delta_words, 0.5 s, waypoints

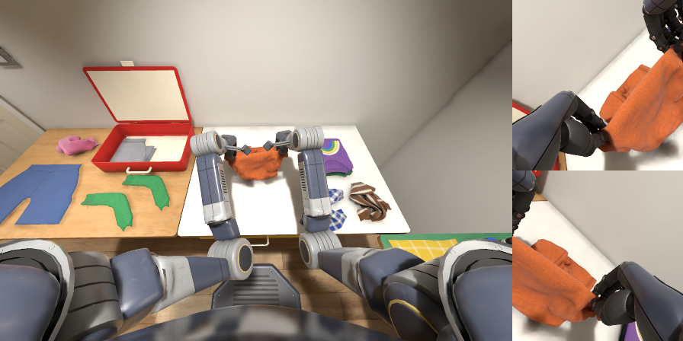R 98 527 466, -2 100 9, -21 -9 97, 0, tips 15 46 122, 20 59 126, 3 54 125, -13 48 122, -28 51 109. L -96 533 451, 2 100 8, -17 9 -98, 0, tips 15 -38 124, 22 -52 126, 4 -49 125, -13 -47 121, -28 -49 109. Base. Head 0 54. Camera 1430, 0 82 58, 100 0 0

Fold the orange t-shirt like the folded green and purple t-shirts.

R down 3 near 28 tipaway 1t505529483i500475489m502490495r500500500l500500500 L down 3 near 23 tipaway 1 cw 1t506463480i497524489m501510495r500500500l500500500 B500500500 E501500
